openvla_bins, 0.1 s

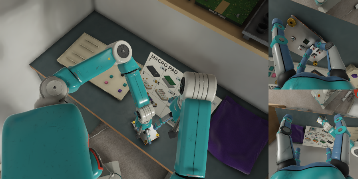R 136 98 736, -4 48 88, -26 -85 46, 126, tips 0 -73 123, 72 0 123, 0 72 123, -72 0 123. L 43 202 1272, -4 48 88, -91 35 -23, 13, tips 0 15 123, 89 0 114, 0 -12 122, -89 0 114. Base. Camera 1245, 4 -48 -88

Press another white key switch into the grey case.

128 128 128 128 128 128 255 128 128 128 128 128 128 128 128 128 128 128 128 128 128 127 128 128 128 32 128 128 128 128 128 128 128 128 128 128 128 128 128 128 128
